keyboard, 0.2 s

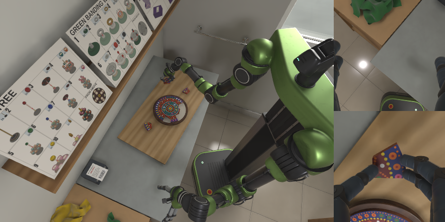R 5 1270 1055, -15 98 15, 94 9 32, 31, tips 0 -24 145, 12 23 147, -12 26 147. L -14 1042 114, -56 82 -13, -22 0 98, 126, tips 0 75 145, 12 -74 147, -12 -74 147. Base. Camera 1357, 0 86 51, 100 0 0

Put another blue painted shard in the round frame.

R> d5 r4 s15 i5 q12 j1 x15
